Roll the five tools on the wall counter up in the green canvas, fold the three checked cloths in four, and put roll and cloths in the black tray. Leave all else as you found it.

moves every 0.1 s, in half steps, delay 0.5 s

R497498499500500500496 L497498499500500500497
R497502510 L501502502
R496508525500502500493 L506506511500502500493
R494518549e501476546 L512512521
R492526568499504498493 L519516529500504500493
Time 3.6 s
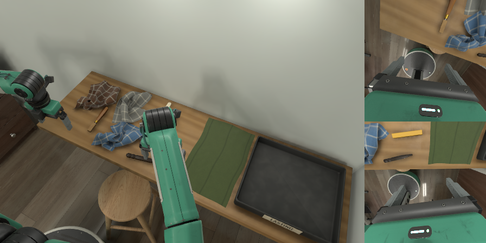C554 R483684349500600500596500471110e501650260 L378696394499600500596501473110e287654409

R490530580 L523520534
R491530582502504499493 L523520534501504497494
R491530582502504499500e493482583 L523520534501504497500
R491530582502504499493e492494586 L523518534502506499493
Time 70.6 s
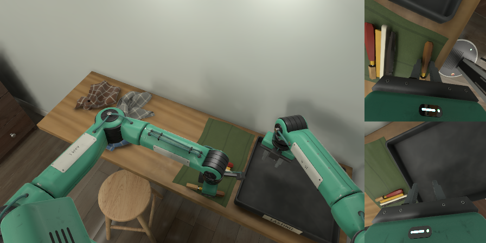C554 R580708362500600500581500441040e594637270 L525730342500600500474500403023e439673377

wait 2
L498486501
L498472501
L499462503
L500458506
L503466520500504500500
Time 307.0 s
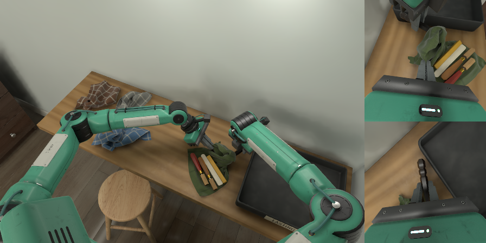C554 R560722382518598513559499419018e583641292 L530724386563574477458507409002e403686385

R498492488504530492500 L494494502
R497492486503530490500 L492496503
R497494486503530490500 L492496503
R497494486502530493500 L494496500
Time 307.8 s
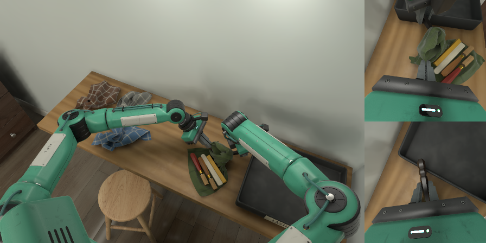C554 R560719378534594506519499402018e579636295 L528723387563574477458507409002e401686385

R493494486499530498500 L494496500
R492496484499532496500 L496496499
R495498485499532496500 L496496499
R495498485499530498500
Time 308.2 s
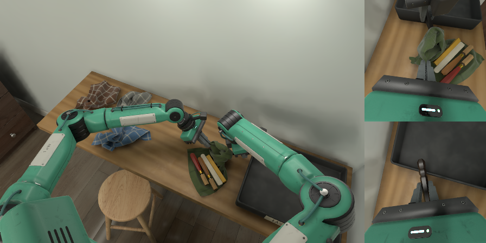C554 R560719375539592497493500400018e576635297 L527723387563574477458507409002e400686385

R495498485499528498500
R493496487501524497500 L497498499
R494498489499518498500
R497498492499512498500 L496496499
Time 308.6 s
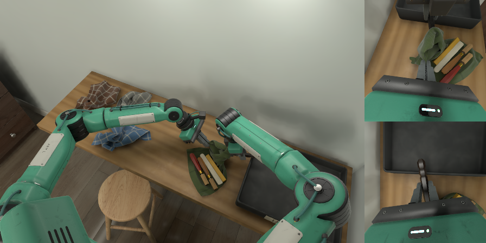C554 R559718372539592489473500404018e574634299 L526723388563574477458507409002e399686386

R499498496499508498500
R499498496
hold
hold
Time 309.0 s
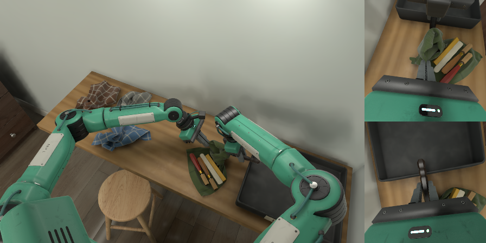C554 R557718370537591480453500412018e573635300 L526722388563574477458507409002e399686386

hold
hold
hold
hold
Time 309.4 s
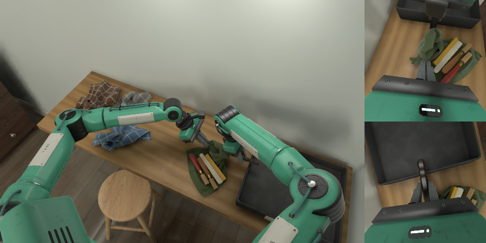C554 R557718369536590478449500414018e573635301 L525722388563574477458507409002e399686386

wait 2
L496498499
L494500502
L491500503
L489500504
L487498505
L487498505
L489498504
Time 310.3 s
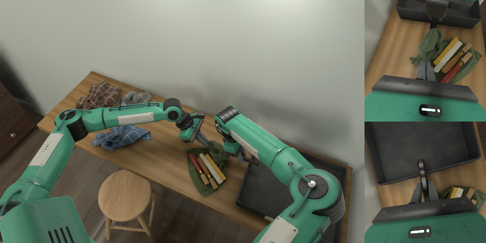C554 R557718369536590478449500414018e573635301 L525722388563574477458507409002e399686386

hold
L492500503
hold
L494498502
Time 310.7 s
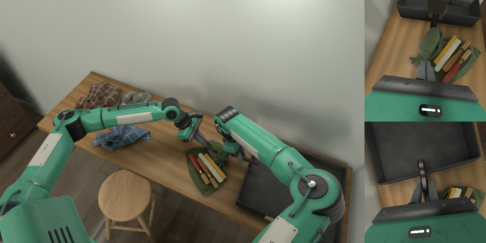C554 R557718369536591478449500414018e573635301 L523722389563574477458507409002e397686386

hold
hold
L492498503
L491498505
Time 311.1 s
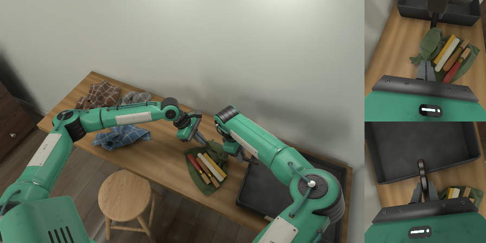C554 R557718369536591478449500414018e573635301 L523723389563574477458507410002e396686386

L489500506e494498500
L487500507e492496501
L487498505
L487498507
hold
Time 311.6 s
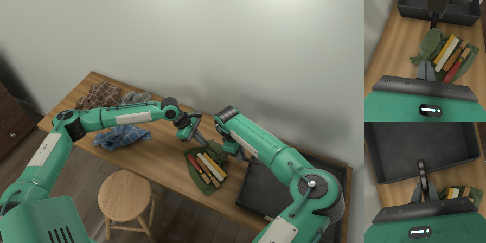C554 R557718369536591478449500414018e573635301 L523723390563574477458507410002e396686386

hold
hold
L489498506
L486498507
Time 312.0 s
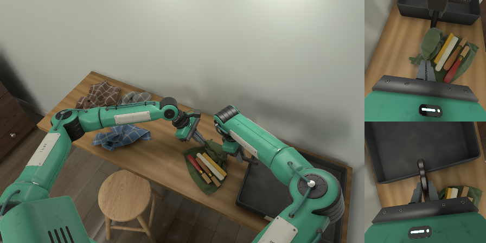C554 R556718369536591478449500414018e573635301 L522723390563574476458507410002e395686386

L484500508
L484500510
L484500510
L484498510
L484498510
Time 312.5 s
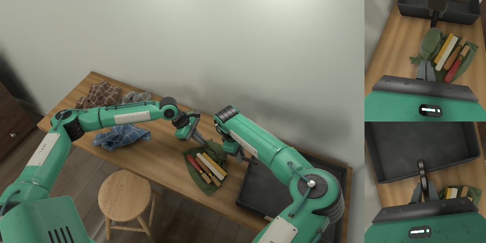C554 R556718369536591478449500414018e573635301 L521723390563574476458507410002e395686386

hold
hold
hold
hold
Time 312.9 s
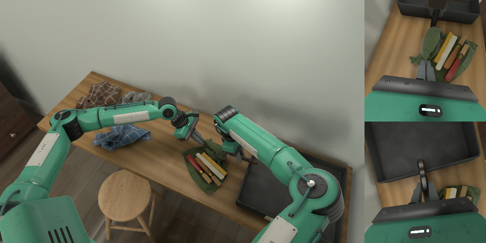C554 R556718370536591479449500414018e573635301 L521723390563574476458507410002e394686386

hold
L486500509
L484500510
L482500510
L481500511
L481500513
L481500513
hold
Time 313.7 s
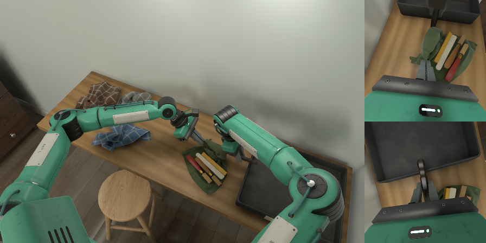C554 R556718370536591479449500414018e573635301 L520723391563573476458507410002e394686386

hold
hold
hold
hold
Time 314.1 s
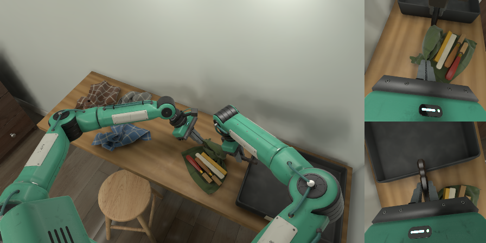C554 R556718370536591479449500414018e572635301 L519723391564573476458507410002e393686386

L484502510
L482502510
L481502511
L481500511
L481500511
L481502511
L481502511
hold
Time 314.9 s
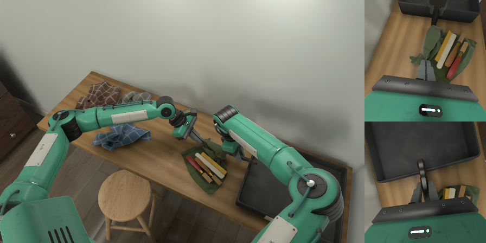C554 R555718370536591479449500414018e572635301 L519723392564573476458507410002e392687386

hold
hold
L481500513
L479500514
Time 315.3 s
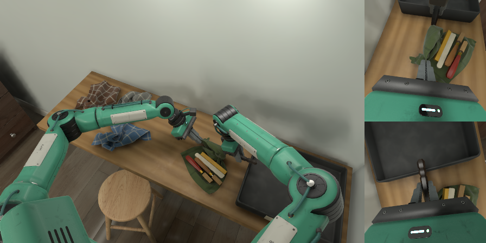C554 R555718370536591479449500414018e572635301 L518723392564573476458507410002e392687386

L479502514
L477502514
L477502514
L477502514
hold
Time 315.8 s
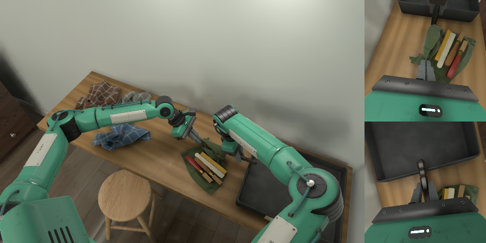C554 R555718370535591479449500414018e572635301 L518723392564573476458507410002e392687386

L479500514
hold
L481500513
hold
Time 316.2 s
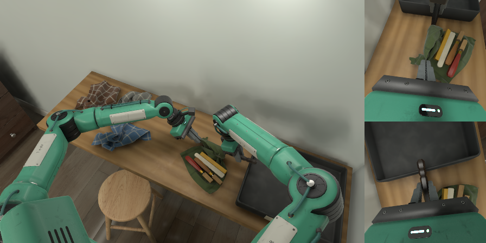C554 R555718370535591479449500414018e572635301 L517723392564573476457507410002e391687385

hold
L479500514
L477500514
L476502517
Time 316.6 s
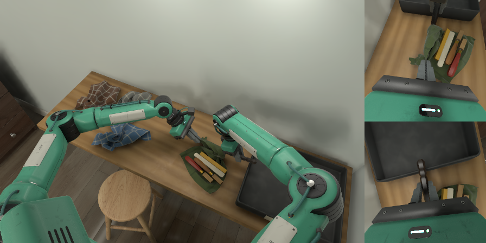C554 R555718370535591479449500414018e572635301 L517723393564573476457507410002e391687385

L476502517
L476500517
L477500514
L479500514
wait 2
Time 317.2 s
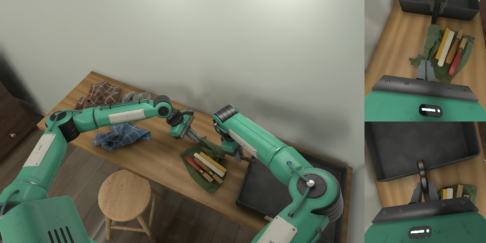C554 R555718370535591479449500414018e572635301 L516723393564573476457507410002e390687385

hold
hold
L479500514
L477500514
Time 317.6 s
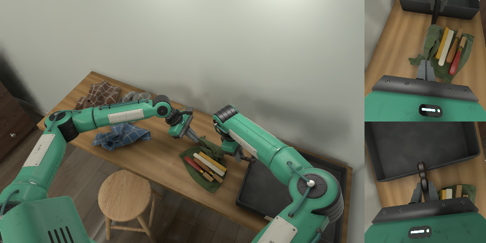C554 R555718370535591479449500414018e572635301 L515724394564573476457507410002e389687385

L478500516
L478500516
L481500513
L481500511
R514498491499500496500
L486498509503498501500
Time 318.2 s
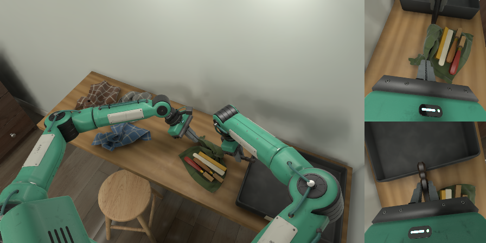C554 R555718370535591479449500414018e573635301 L514724394564573476457507410002e388687385

hold
hold
hold
hold
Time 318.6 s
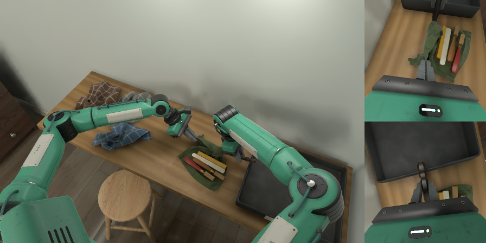C554 R556718370535591479449500414018e573635301 L513724395564573476458507410002e387687385

hold
hold
hold
hold
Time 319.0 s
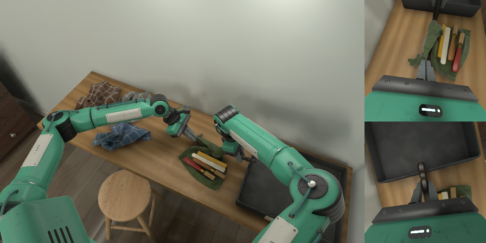C554 R556718370536591479449500414018e573635301 L513724395564573476458508410002e387687385

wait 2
L486498507
L484498510
L484500510
L483500512
L481500513
L481500513
hold
L484500510
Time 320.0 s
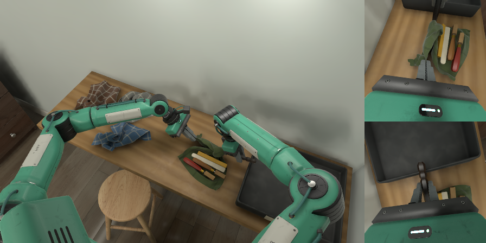C554 R556718370536591479449500414018e573635301 L513724395564573476458508410002e387687385

hold
hold
hold
hold
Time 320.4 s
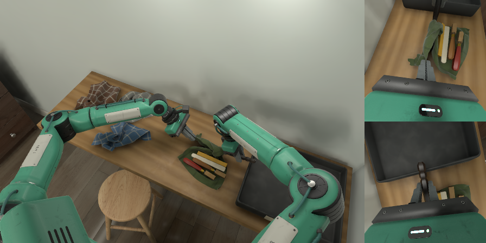C554 R555718370535591479449500414018e573635301 L512724396564573476458508410002e386688385

L483500512
L479500514
L479500514
L477502514
L477502514
L477502514
L479500514
hold
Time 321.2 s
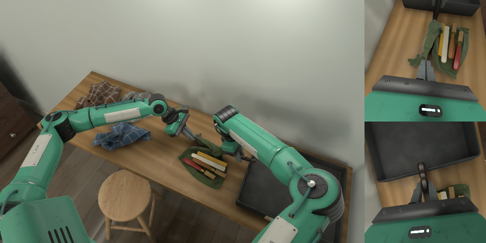C554 R555718370535591479450500414018e573635301 L511724396564573476458508410002e386688385

hold
hold
hold
hold
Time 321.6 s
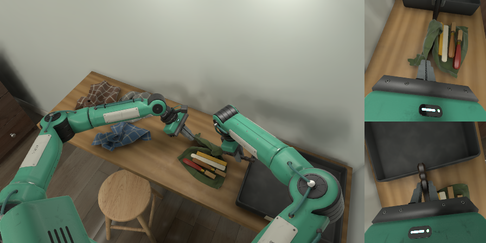C554 R555718370535591479450500414018e573635301 L510724396564573476458508410002e385688385

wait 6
L489500510e499490503
L496500508
L506500506
L516500503
L522498501
